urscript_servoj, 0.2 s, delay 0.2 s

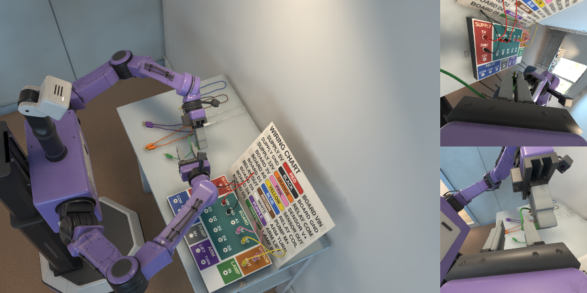R joints 145 57 41 110 30 -60 109, 460 -86 238, -2 97 -24, 100 1 -2, 40. L joints 100 25 105 83 -36 -73 -96, 517 -89 241, 0 -81 -59, 8 -58 81, 11. Torso joints 554. Base. Camera 256 -811 1454, 22 49 -84, 95 -32 6
servoj([2.5372, 0.9902, 0.7176, 1.9215, 0.5209, -1.0451, 1.9002]) # right
rq_move(148) # right
servoj([1.7508, 0.4289, 1.8265, 1.4548, -0.6324, -1.2675, -1.6795]) # left
rq_move(226) # left
set_torso([0.554])
set_base([0.000, 0.000, 0.0000])

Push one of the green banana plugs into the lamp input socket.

servoj([2.6498, 0.9115, 0.6586, 1.8887, 0.4300, -1.0859, 2.0304]) # right
rq_move(147) # right
servoj([1.7555, 0.4283, 1.8248, 1.4547, -0.6302, -1.2787, -1.6795]) # left
rq_move(254) # left
set_base([0.000, 0.000, -0.0002])
